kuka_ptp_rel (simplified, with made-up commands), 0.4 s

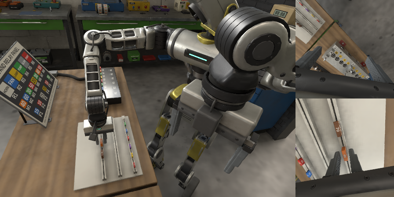R joints 87 38 -115 92 -94 63 0, 454 -188 22, -1 0 -100, 83 -55 0, 22. L joints 121 38 -99 85 -66 102 -132, 464 192 368, 0 0 -100, 0 100 0, 110. Torso joints 431. Base. Camera 695 229 634, -62 -48 -62, -65 75 8

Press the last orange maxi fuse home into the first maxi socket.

R: PTP_REL {A1 -0.52, A2 -0.10, A3 -0.17, A4 -0.41, A5 -0.29, A6 -0.48, A7 -0.12}
